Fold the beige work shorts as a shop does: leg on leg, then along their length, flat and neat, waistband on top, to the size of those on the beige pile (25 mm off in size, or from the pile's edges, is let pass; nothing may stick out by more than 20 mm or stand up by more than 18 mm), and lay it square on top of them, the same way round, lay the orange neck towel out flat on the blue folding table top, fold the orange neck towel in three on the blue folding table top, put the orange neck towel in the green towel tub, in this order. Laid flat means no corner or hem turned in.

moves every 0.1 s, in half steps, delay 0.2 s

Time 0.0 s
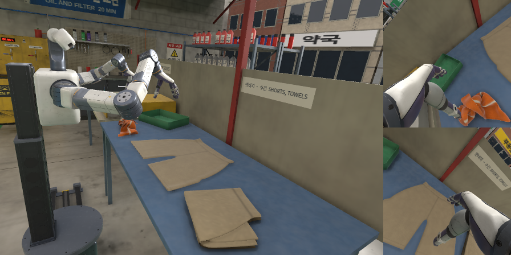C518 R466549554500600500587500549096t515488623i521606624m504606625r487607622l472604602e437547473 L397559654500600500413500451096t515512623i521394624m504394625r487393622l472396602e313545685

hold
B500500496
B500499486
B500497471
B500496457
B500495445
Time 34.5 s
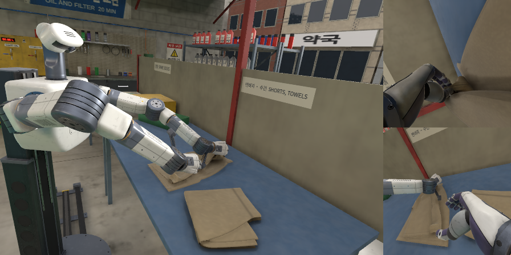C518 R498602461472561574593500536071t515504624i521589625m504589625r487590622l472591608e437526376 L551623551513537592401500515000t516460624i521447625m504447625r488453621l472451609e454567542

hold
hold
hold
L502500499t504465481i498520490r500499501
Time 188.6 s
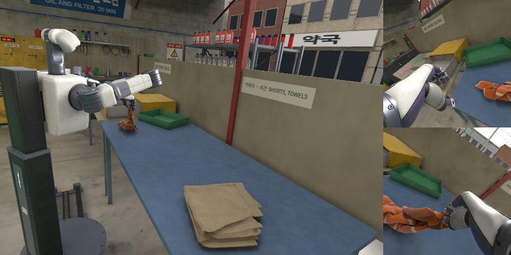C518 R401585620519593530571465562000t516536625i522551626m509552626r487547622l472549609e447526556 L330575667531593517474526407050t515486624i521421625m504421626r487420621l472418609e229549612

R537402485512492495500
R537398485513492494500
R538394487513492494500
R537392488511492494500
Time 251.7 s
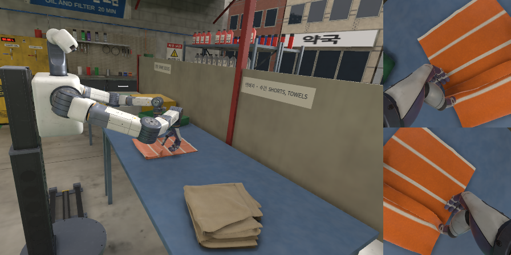C518 R471627562443580480571560538042t515518624i521575625m504575625r488576622l472578609e456576483 L443627613454580461432440458042t515482624i521425625m504425625r487424622l472422609e366577635

R539486522511494478500 L539486522513506479500
R540480524514496476500 L542482523514502476500
R542476523514498473500 L543478524515502475500
R545472523514500473500 L546472527517500473500
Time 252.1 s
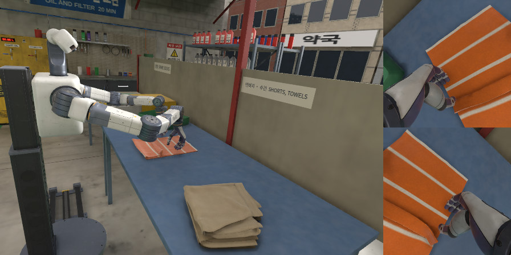C518 R480626567456588484577546544042t515518624i521575625m504575625r488576622l472578609e457574484 L452626619463588471423454456042t515482624i521425625m504425625r487424622l472422609e368575634

R543472524511500473500 L544472526517500476500
R530480517508500481500 L530480517511500485500
hold
L501500502502500499500
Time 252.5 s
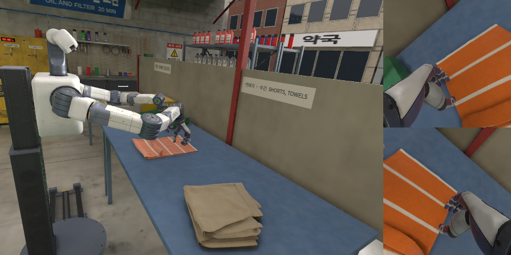C518 R489621572473596491584528548042t515518624i521575625m504575625r488576622l472578609e457572484 L461621624479596481417472452042t515482624i521425625m504425625r487424622l472422609e368573635

L500500500
hold
R489500496505498496500 L492500494502504493500e482514507
R468500490513492484500e499518452 L474500480508510481500
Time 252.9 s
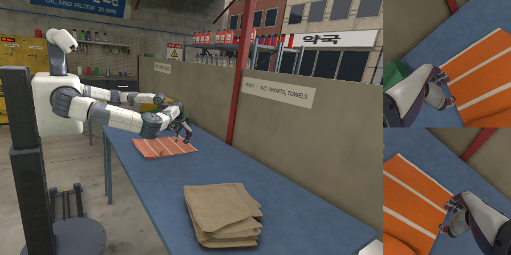C518 R491620573477597493584524548042t515518624i521575625m504575625r488576622l472578609e457571484 L463620625481597483416476452042t515482624i521425625m504425625r487424622l472422609e369573635

R444500476519486476500e498528422 L451498465512514470500
R425496466522484474500 L430496456511516466500
R418498456525484477500 L422498453508516465500
R416504455526484478500 L419504452505516465500
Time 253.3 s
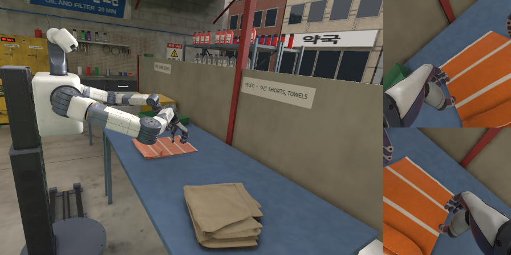C518 R484620570488599501583510555042t515518624i521575625m504575625r488576622l472578609e457574476 L457620621495599490410491457042t515482624i521425625m504425625r487424622l472422609e360576639

R419512455529484482500 L422510453503516466500
R423518457529482482500 L424518454502518467500
R437520464524484485500 L437520464500516472500
R459516479517490489500 L461518478499510480500
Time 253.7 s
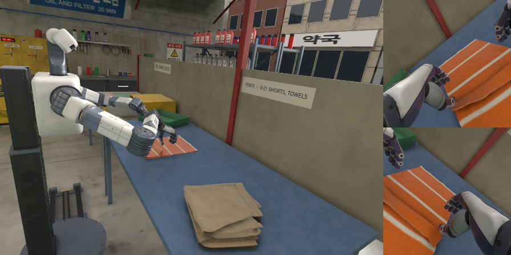C518 R470621563501599516577489562042t515518624i521575625m504575625r488576622l472578609e454579456 L444621613515599493407512466042t515482624i521425625m504425625r487424622l472422609e339582646

R478514489511494494500 L480516488500506487500
R478514502509492495500e470548483 L488516492500506490500
R477510506509490495500e440598487 L486514493500506490500
R482512494511494494500e403634486 L485512491501506489500
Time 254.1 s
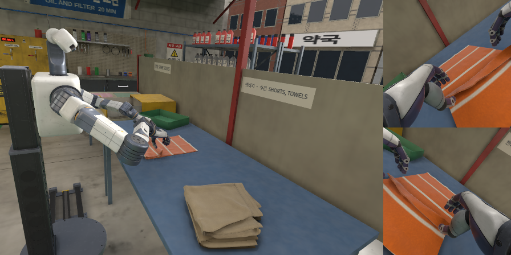C518 R460624559508595530570473566042t515518624i521575625m504575625r488576622l472578609e449584445 L435624607531595492408528474042t515482624i521425625m504425625r487424622l472422609e325585647

R489510496509496492500e371656507 L488514489502504490500e470538483
R498518491506500492500e335666535 L492516491502504490500e467570463
R501522492506500492500e320648557 L496518493501504492500e462596441
R501526486505502493500e327612564 L494520499502502490500e459602425
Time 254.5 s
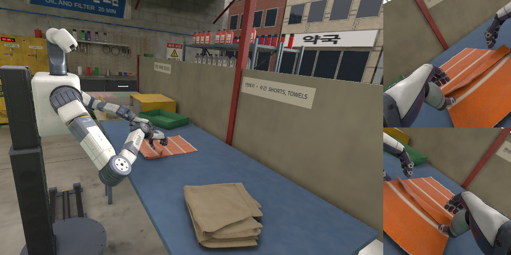C518 R457625559511592537565465567042t515518624i521575625m504575625r488576622l472578609e432607443 L433627605537593492409534478042t515482624i521425625m504425625r487424622l472422609e320589646

R504522492505502493500e390560546 L497520505502498493500e470580434
R510520500e456522518 L503518510502498493500e484550456
R519512508502500496500e507498502 L519510513e503522479
R524506514502500499500e527490501 L526506512
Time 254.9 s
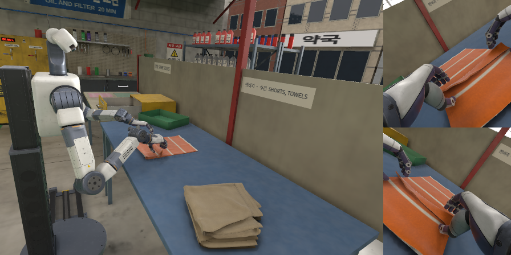C518 R458630557515590540564460565042t515518624i521575625m504575625r488576622l472578609e402629454 L432630606542590492411540479042t515482624i521425625m504425625r487424622l472422609e313607633

R527502517e540486501 L527502514
R527500517e548480499 L525500515
R527500517e542482501 L528500516
R527498517e539482504 L530498517
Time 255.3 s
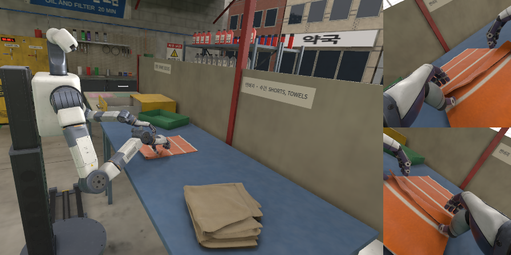C518 R462631560515590541564460565042t515518624i521575625m504575625r488576622l472578609e405628454 L437631608543590492411541479042t515482624i521425625m504425625r487424622l472422609e315610631

R530500517e541480503 L528500516
R528500516e538482505 L527500517
R528500516 L528500516
R528498516 L528498516
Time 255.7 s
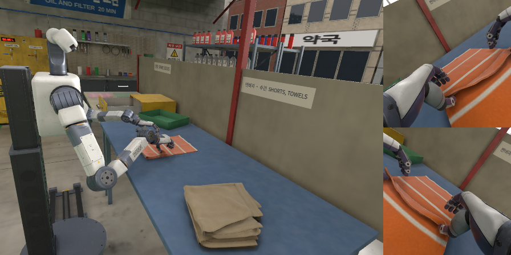C518 R467631563515590541564460565042t515518624i521575625m504575625r488576622l472578609e414624454 L442631611543590492411541479042t515482624i521425625m504425625r487424622l472422609e320609631

R528500516 L528500516
R528500516 L527500517
R527502517498502501500e522490518 L527500517500498503500
R530500517497506503500e530484517 L530500517500494503500
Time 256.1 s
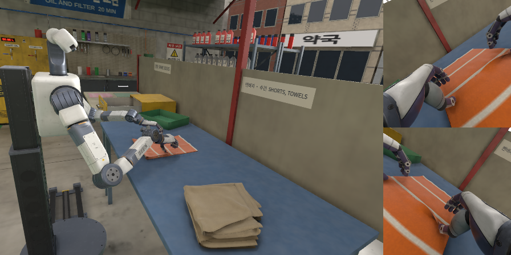C518 R474631566515590541564460565042t515518624i521575625m504575625r488576622l472578609e419622457 L448631615543590492411541479042t515482624i521425625m504425625r487424622l472422609e325608632

R531500516495508504500e529484523 L532502517499492506500
R532502517493510504500t499500500e523488531 L531504519502490509500
R534502519487512506500e529484541 L534500519501486514500
R536498522482516507500t499501500e542472548 L536496522502482519500
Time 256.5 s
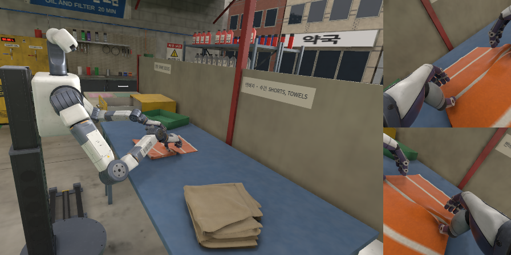C518 R480632569515591538568463564042t515518624i521575625m504575625r488576622l472578609e424619461 L454632618541591494411538475042t515482624i521425625m504425625r487424622l472422609e331608632

R543488524479518509500e554458554 L543486524502482524500
R547480526479520512500t500501500e561444561 L547480526502482524500
R551472528477520513500e566430565 L551472528500482526500
R550470529477518513500e565422563 L550472529500482526500e588442497
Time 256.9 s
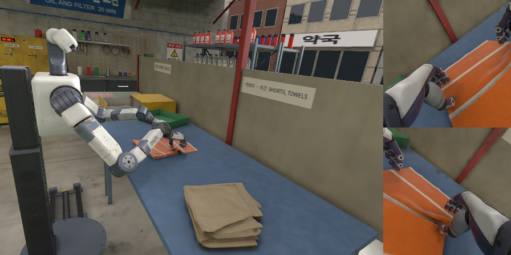C518 R487631573513596525576474560042t514518624i521575625m504575625r488576622l472578609e432614470 L461630623528596499410526466042t515482624i521425625m504425625r487424622l472422609e342606630

R538478521484512508500e545440546 L536478522500488518500e563448505
R518488509 L517488512
hold
hold
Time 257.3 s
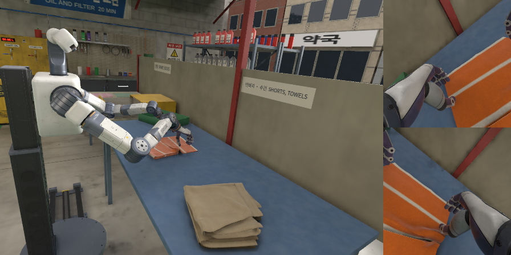C518 R496626577507599511584488554042t515519624i521575625m504575625r488576622l472578609e444601481 L469626628514599500411513456042t515482624i521425625m504425625r487424622l472422609e359596629

R500500500
R505502503501504502500t501502500m500499500r500499500l500499500 L504502502500496500500t500498500m500501500r500501500l500501500
R514502507501512504500t501507499i500497500m500498500e509486511 L513502510497488500500t500492499i500504499m500502499
R521504513502520506500t501500500i500499500m500499500e515474519 L524504514493480501500t500498500i500501500m500501500e528482493
